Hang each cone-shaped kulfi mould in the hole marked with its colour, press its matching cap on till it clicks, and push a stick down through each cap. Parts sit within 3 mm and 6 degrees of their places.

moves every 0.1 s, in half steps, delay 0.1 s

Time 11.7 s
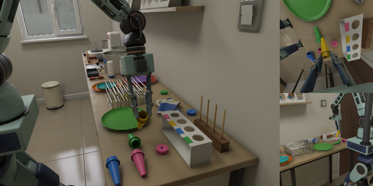C522 R500572400508595470596501528032e427452404

R563468533463500489500
R564472535463500489500
R567476535465500488500
R570484538465500488500
R570492538466500490500
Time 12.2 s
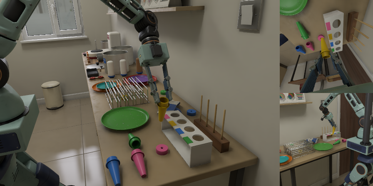C522 R518564410517578440596500527032e438464422

R566500534472498491500
R555506528478498494500
R538506517485498495500
R522504510491498496500
R509502504
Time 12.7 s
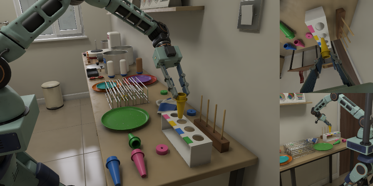C522 R531565417521564426596500528032e447479434

hold
hold
hold
R500500500
hold
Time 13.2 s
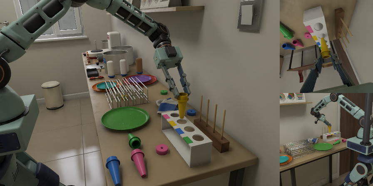C522 R532565417521564426596500528032e447479434

hold
R500524500
R500550500
R500568500
R498570501
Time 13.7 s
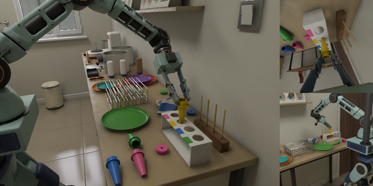C522 R532574417521564426596501528032e449484436

R498562501
R500550500502500499500
R500536500
R500522500
R500510500
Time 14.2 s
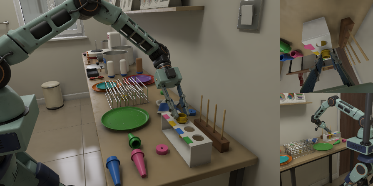C522 R532587417521564426596500528032e452491438

hold
hold
R500498500500500500514
hold
R500500500
